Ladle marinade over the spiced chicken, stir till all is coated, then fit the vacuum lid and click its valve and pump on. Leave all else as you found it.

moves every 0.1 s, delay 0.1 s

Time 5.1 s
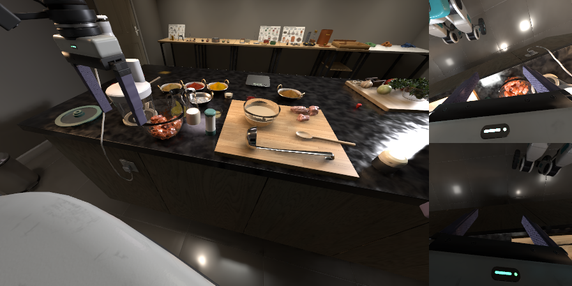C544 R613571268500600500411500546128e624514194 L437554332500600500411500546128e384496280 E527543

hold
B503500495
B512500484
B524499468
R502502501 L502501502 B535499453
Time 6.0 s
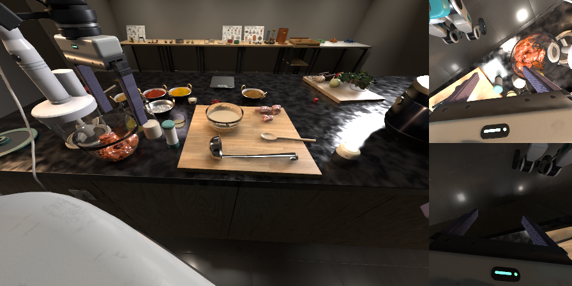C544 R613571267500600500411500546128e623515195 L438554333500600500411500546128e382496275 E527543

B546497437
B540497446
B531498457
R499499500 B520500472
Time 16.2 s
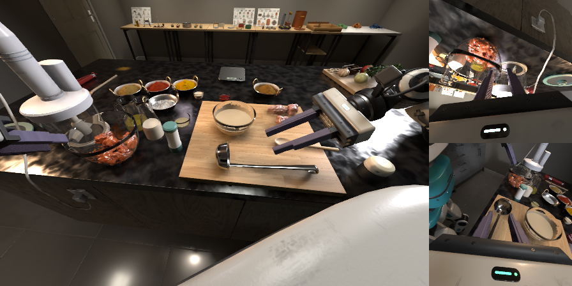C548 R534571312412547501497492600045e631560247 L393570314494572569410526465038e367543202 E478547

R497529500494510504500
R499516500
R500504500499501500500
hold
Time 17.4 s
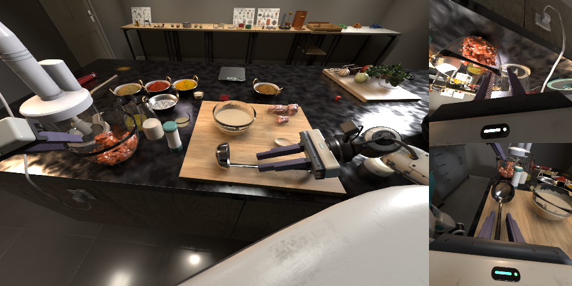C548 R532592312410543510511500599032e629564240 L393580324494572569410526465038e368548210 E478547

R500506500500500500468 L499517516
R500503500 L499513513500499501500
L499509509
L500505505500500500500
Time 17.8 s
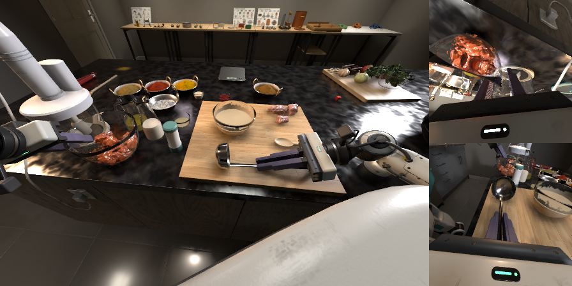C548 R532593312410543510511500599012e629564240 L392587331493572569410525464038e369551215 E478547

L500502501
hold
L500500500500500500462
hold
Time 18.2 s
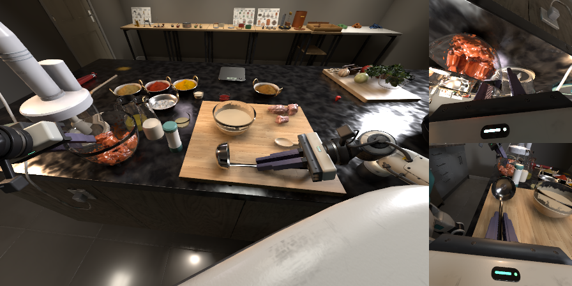C548 R532593312410543510511500599012e629564240 L392588331493572569410526464038e369551215 E478547

hold
hold
hold
hold
hold
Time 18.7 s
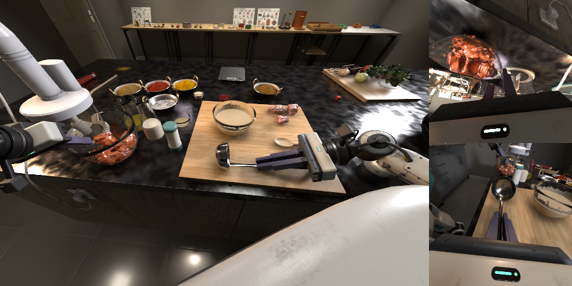C548 R532593312410543510511500599012e629564240 L392588331492572569410524464014e369551216 E478547

hold
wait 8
R500499500 L501496501
R500495500 L501493501
R500488500 L500487500
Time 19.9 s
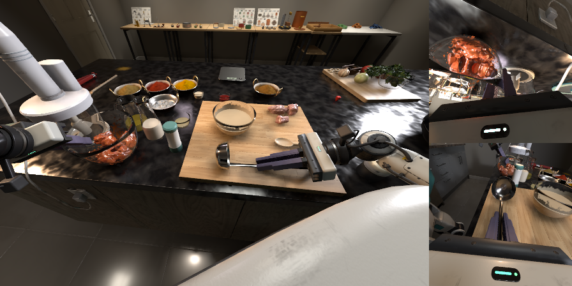C548 R532593312410543510511500599012e629563240 L392588331492573568410523464014e370551216 E478547

R500482500 L501480499
R501476502501499499500e502496506 L503473496
R502471506503497497500e503495514 L505466494
R503468511506495493500e504489527 L507460492
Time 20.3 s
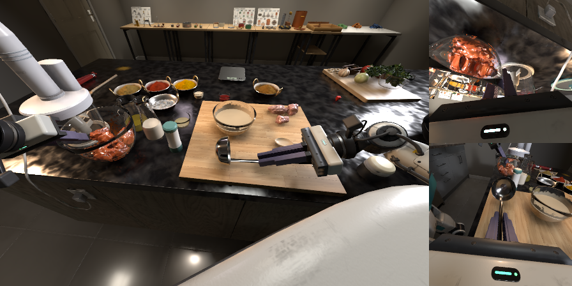C548 R532585313411545510510499599012e630561243 L392580330491573568410523464014e369548216 E478547

R504465517507493491500e505482537 L510458491
R504464520508492489500e502476545 L515461491501501497500
R503463522509492488500 L521465491501502497500
R502465523510492488500 L529473492501503497500
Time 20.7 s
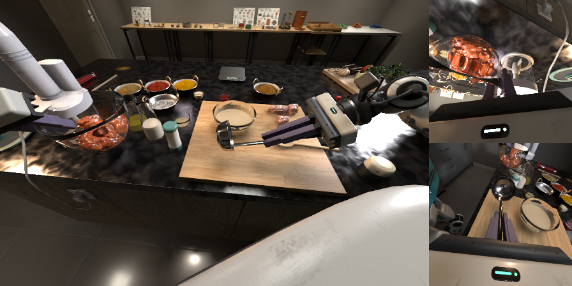C548 R533569321419558506498487599012e631551262 L397564326492573568409523465014e369542219 E478547

R502468525510492488500 L537479493502505497500
R502472528510492488500 L543484494501506497500e504493515
R501476530509492488500 L545486494501506497500e505492517
R500480532509492488500 L547489494501505497500e507492521
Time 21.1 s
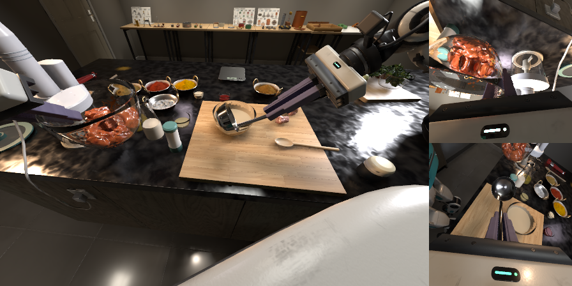C548 R534555334433574505479474594012e627535280 L416555323498572569407524473014e371539226 E478547

R499484534510492488500 L548493494501504497500
R499486535510492488500 L548494494500503497500
R499486535510492488500e476467525 L547495494
R498487535510492487500 L548497494501501496500
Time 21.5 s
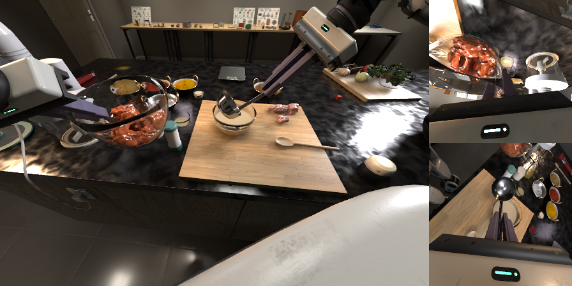C548 R534549347445583507463468587012e617520293 L434553321501572569406523476014e377535239 E478547

R497487534510492487500 L548498494501501496500
R496488532510492488500 L547500494
R496489529509493489500 L546500494499501496500
R497492521507495492500 L543504494498501496500
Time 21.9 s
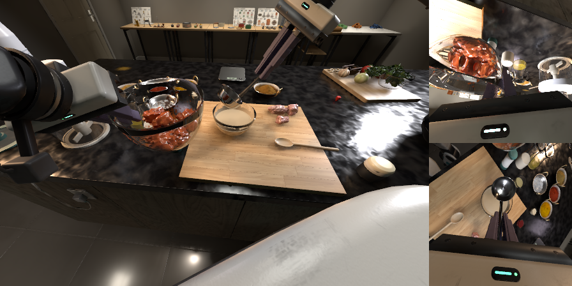C548 R532544362461591513446466577012e604510302 L454555319501572569406524476014e388532254 E478547

R498494513504497496500 L540508494497500497500
R500497506502498498500 L538511494496499498500
L537514495495499498500e534495523
L535516495495499497500e531488517
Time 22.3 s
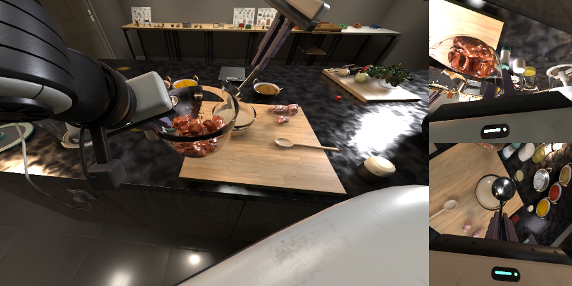C548 R532542367467593516440466572012e600508304 L471560317500576565406522474014e402529266 E478547

L533516494495499497500e529488514
L529514494495500497500
L525512496496500497500
L517508497497499497500
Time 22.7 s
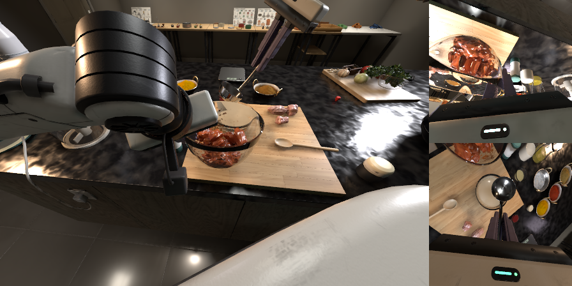C548 R532543367467593517440466572012e600508304 L486569315497582557407518470014e414527272 E478547

L511503497
L505499498
L502498499
L500497499500500497500
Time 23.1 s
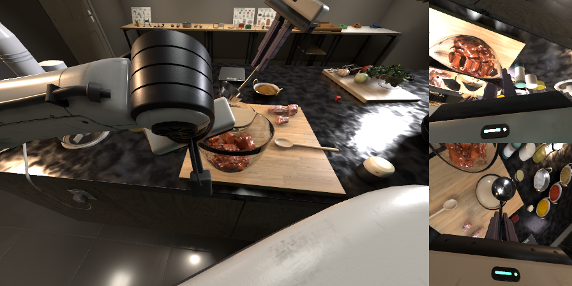C548 R532543367467593517440466572012e600508304 L489571315497583556407518469014e417528274 E478547

L501497499
hold
L501497499
L501497499
R500499499
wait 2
R501506499500500502500 L502497500
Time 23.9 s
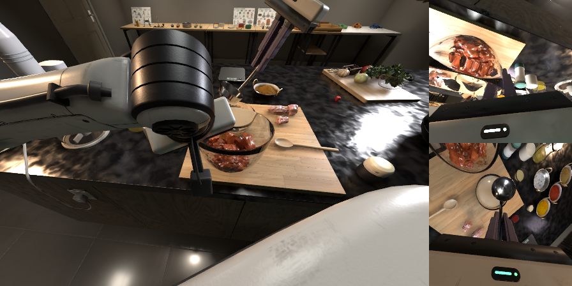C548 R532543367467593517440466572012e600508304 L489571315497583556407518469014e417528274 E478547

R501516499500500503500 L502497501500501497500
R502532499499500505500 L503498504500503497500
R503544500498500507500 L503498506500504497500
R504551500498500508500e519525491 L504499507500504498500
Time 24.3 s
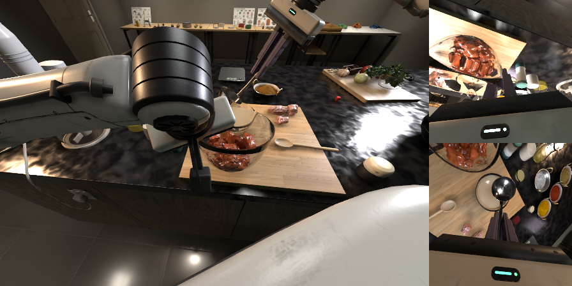C548 R532553367462591516442463573012e607516302 L489571316499583555406518471014e416529274 E478547

R503549499499500507500 L505499508500504498500
R501537498 L505498507500504497500
R500523498500500500500 L505497507500504496500
R499509499500500496500 L503499507500504497500
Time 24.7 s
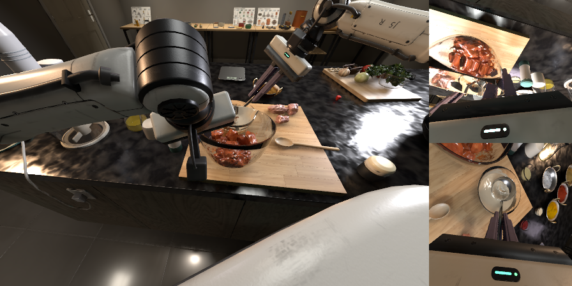C548 R533571367455588515445460573012e611522300 L491571320502584554404517477014e416529274 E478547

R498499500500500494500 L504499507500504497500
R498488500501500496500 L503498504500503497500
R499480501501500498500 L502497502500502497500
R500472502 L502497500
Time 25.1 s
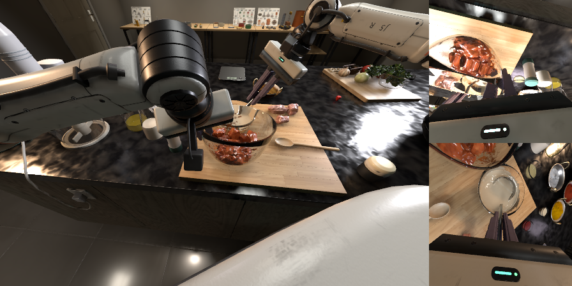C548 R533568367461591516443463573012e608519301 L492571323505584554403517483014e416530274 E478547

R500465502500500502500
R500457501e493484501
R500451500
R500451500
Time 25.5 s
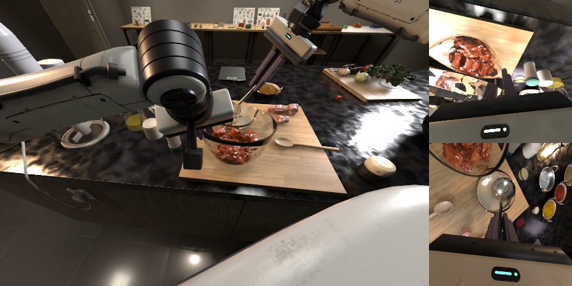C548 R533554368460590515443462573012e605513302 L492572323505584554403517482014e416530274 E478547

R500455500
R500466500
R500479500
R499490500
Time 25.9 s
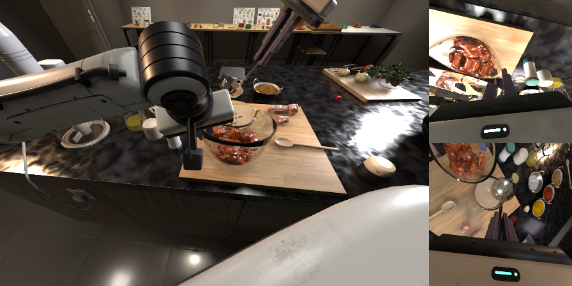C548 R533537368460590515443462573012e601507303 L492572323505584554403517482014e416530274 E478547

hold
hold
hold
hold
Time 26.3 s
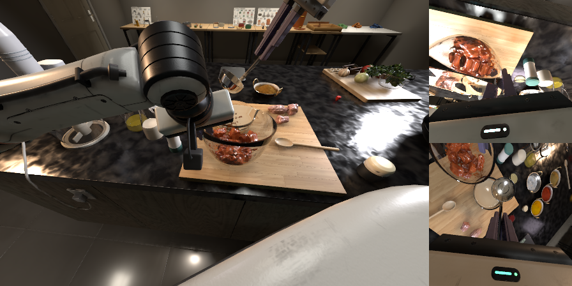C548 R533535368460590516443462573012e600507303 L492572323505584554403517482014e416530274 E478547

hold
hold
hold
hold
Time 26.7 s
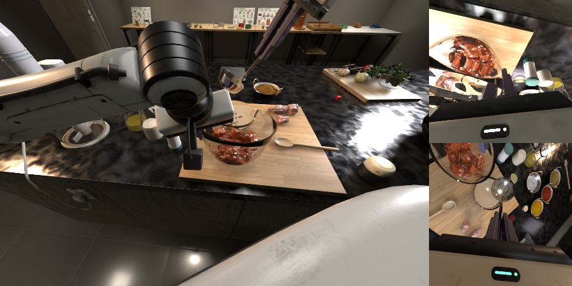C548 R533535368460590516443462573012e600507303 L492572323505584554403517482014e416530274 E478547

hold
hold
hold
hold
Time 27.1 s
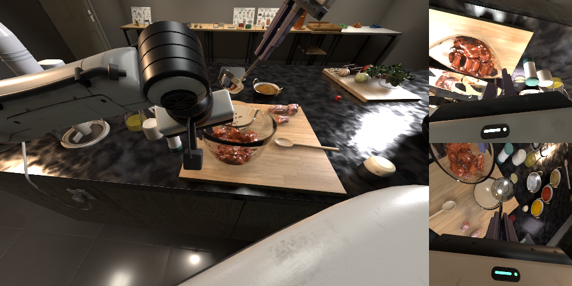C548 R533535368460590516443462573012e600507303 L492572323505584554403517482014e416530274 E478547

hold
hold
hold
hold
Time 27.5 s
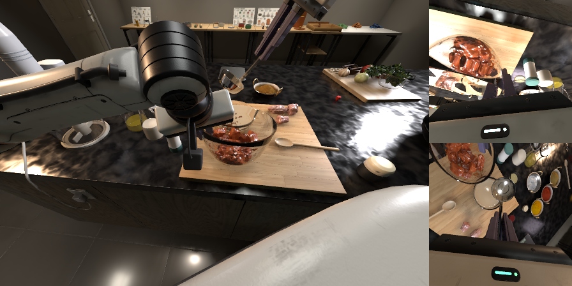C548 R533535368460590516443462573012e600507303 L492572323505584554403517482014e416530274 E478547

hold
hold
hold
hold
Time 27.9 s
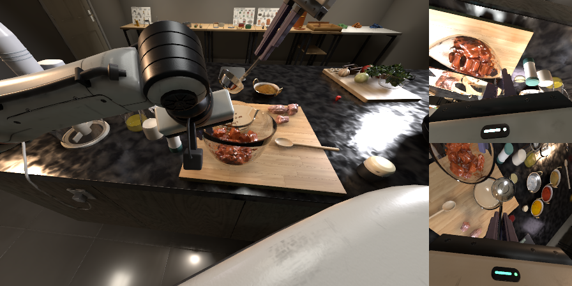C548 R533535368460590516443462573012e600507303 L492572323505584554403517482014e416530274 E478547

hold
hold
R501503498498503500500
R502508496496507499500
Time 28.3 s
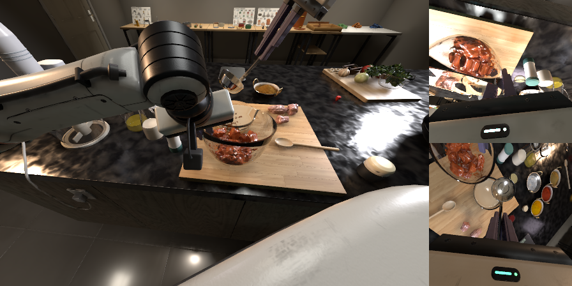C548 R533536368460591515444463574012e600507303 L492572323505584554403517482014e416530274 E478547

R502517493493513499500
R502524490490518499500e506503497
R503529488488521499500e506503497
R502530487487523499500
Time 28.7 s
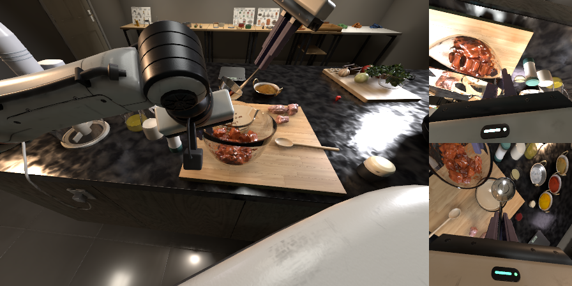C548 R534546364466593512465475590012e603509302 L492572323505584554403517482014e416530274 E478547

R501531487486523498500
R500530487486523498500
R499529487488521498500
R498528489490518498500
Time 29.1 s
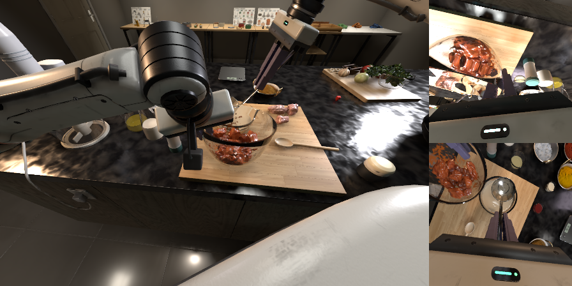C548 R534560359472596504498495600012e604511303 L492572323505584554403517482014e416530274 E478547

R499527492494510498500
R498524496498503498500
R499518497499501499500
R500512498499500499500
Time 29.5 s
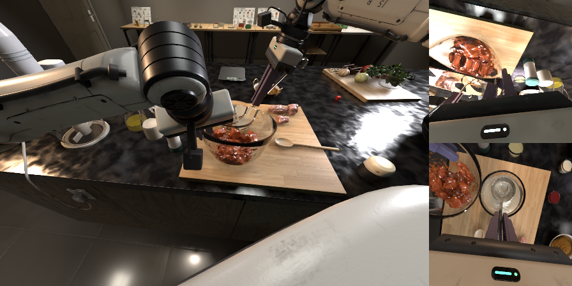C548 R533570357474597501507501600012e604514304 L492572323505584554403517482014e416530274 E478547

R500506499e499498500
hold
hold
hold
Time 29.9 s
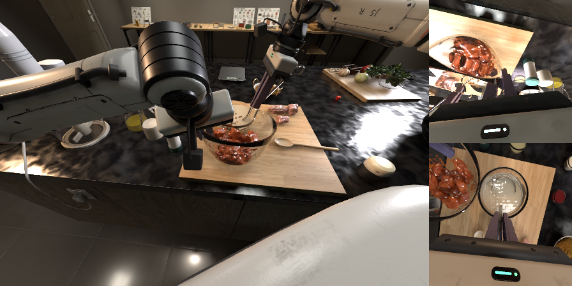C548 R533572357475597500507501600012e603514304 L492572323505584554403517482014e416530274 E478547

hold
hold
hold
hold
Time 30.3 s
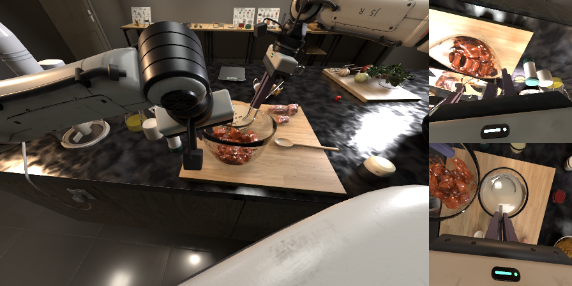C548 R533572357475597501507501600012e603514304 L492572323505584554403517482014e416530274 E478547

hold
R501484500501500500500
R501467501
R500451501501500501500
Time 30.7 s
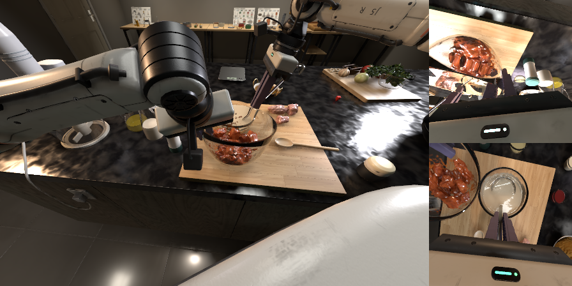C548 R534568357476597501507501600012e602512304 L492572323505584554403517482014e416530274 E478547

R500443501501501502500
R500442502501501502500e488478497
R500448501e486478497
R500461500501500501500e489484499
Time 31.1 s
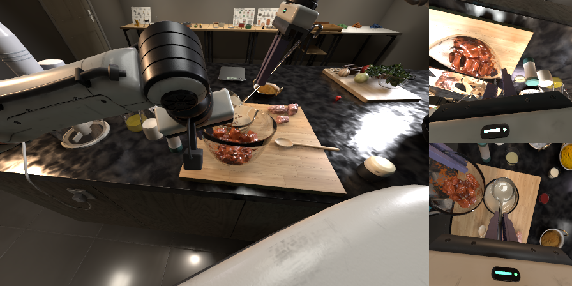C548 R534544358474597501507501600012e597503303 L492572323505584554403517482014e416530274 E478547

R500475500
R501488501
hold
hold
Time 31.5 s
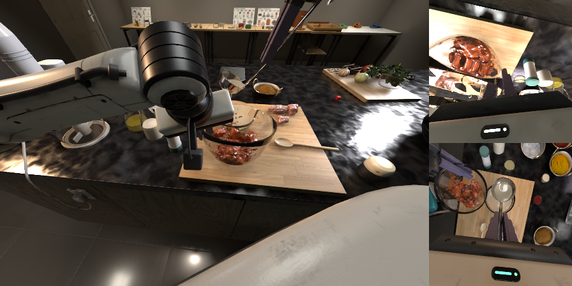C548 R534535358474596502508500600012e595500303 L492572323505584554403517482014e416530274 E478547

hold
hold
hold
hold
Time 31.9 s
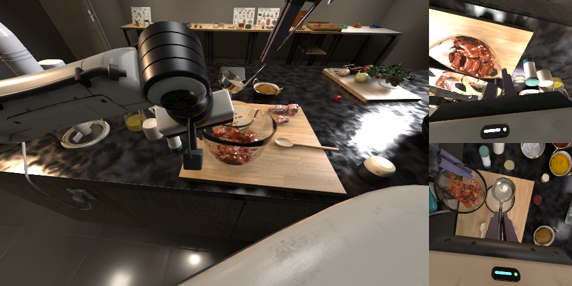C548 R534535358474596502508500600012e595500303 L492572323505584554403517482014e416530274 E478547

hold
hold
hold
hold
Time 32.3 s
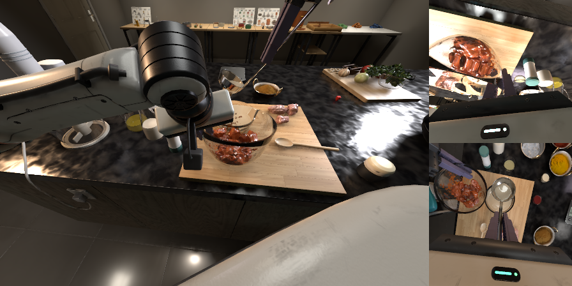C548 R534535358474596502508500600012e595500303 L492572323505584554403517482014e416530274 E478547

hold
hold
hold
hold
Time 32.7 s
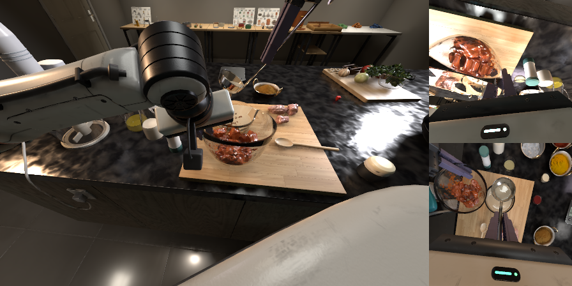C548 R534535358474596502508500600012e595500303 L492572323505584554403517482014e416530274 E478547

hold
hold
hold
hold
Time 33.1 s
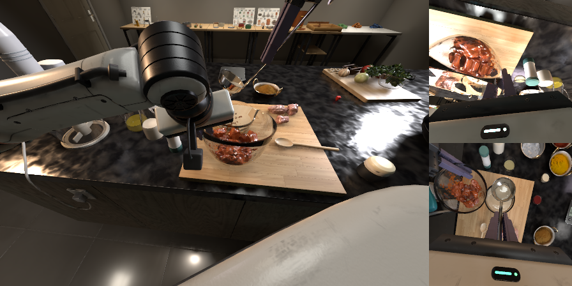C548 R534535358474596502508500600012e595500303 L492572323505584554403517482014e416530274 E478547

hold
hold
hold
hold
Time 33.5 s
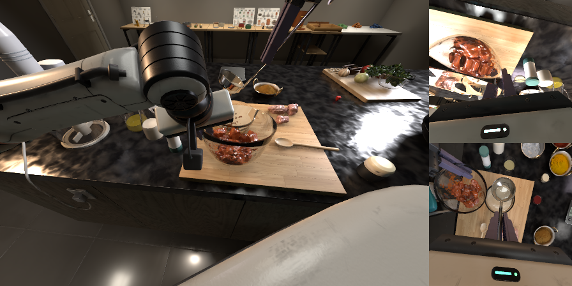C548 R534535358474596502508500600012e595500303 L492572323505584554403517482014e416530274 E478547

hold
hold
hold
hold
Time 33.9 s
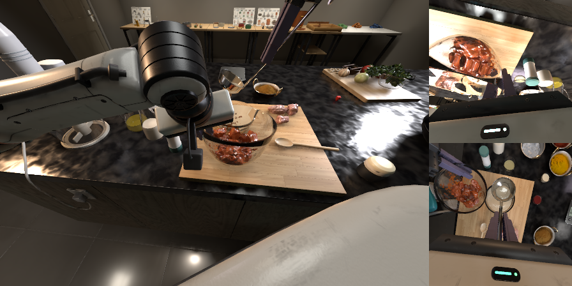C548 R534535358474596502508500600012e595500303 L492572323505584554403517482014e416530274 E478547

hold
hold
hold
hold
